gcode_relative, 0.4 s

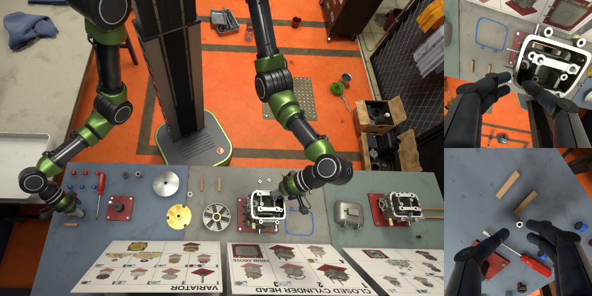R 325 -618 50, 0 0 -100, -94 -33 0, 25, tips 0 -22 145, 12 20 147, -12 20 147. L 681 57 253, 1 0 -100, -33 -94 -1, 18, tips 0 17 144, 12 -19 146, -12 -19 146. Base. Camera 740 -253 1080, -34 23 -91, 48 88 4

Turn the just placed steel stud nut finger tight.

T1 G91 G1 X-0.7 Y-0.3 Z0.0 A0.0 B0.0 C0.0 S26.2
T2 G91 G1 X-10.3 Y0.1 Z2.8 A0.0 B0.0 C0.0 S29.1
T2 M100 (thumb) 0.0 2.1 0.8
M100 (base) -0.2 -0.2 0.0
